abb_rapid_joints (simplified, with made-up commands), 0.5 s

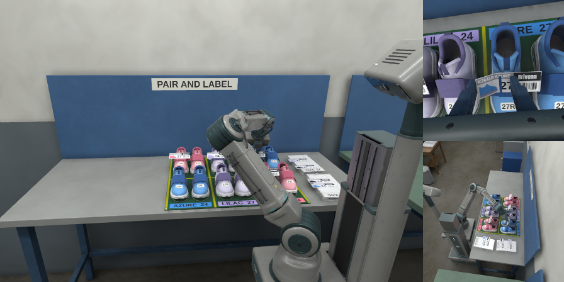R joints 26 44 -94 108 71 61 -50, 87 -542 94, 7 -51 -86, -100 -2 -7, 48. Torso joints 296. Base. Camera 402 646 585, -9 -94 -34, -100 9 1
MoveAbsJ [25.7,44.2,-94.0,107.9,71.2,61.5,-50.0], v10, fine, tool0;
g_MoveTo 48.0;
Set_torso [296.2];
Set_base [0.0,0.0,0.0];

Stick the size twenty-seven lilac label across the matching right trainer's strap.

MoveAbsJ [25.4,45.1,-94.6,107.7,71.8,62.2,-49.8], v10, fine, tool0;
g_MoveTo 66.0;
